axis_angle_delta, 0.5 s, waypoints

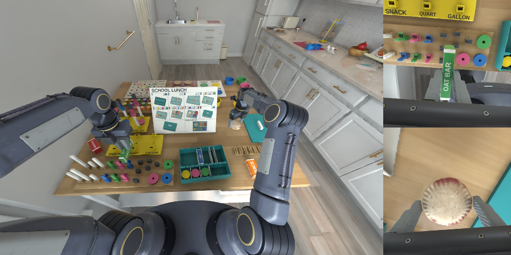R 622 -308 76, -1 0 -100, 46 -89 0, 86. L 337 258 260, -1 0 -100, -1 -100 0, 17. Base. Head -2 49. Camera 51 -3 693, 66 -2 -75, -3 -100 0

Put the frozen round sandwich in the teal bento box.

right position: -8.9 12.5 2.5; rotation: -0.01 0.03 1.00 9.4; gripper: 8.3
left position: 0.0 0.0 0.0; gripper: 1.5
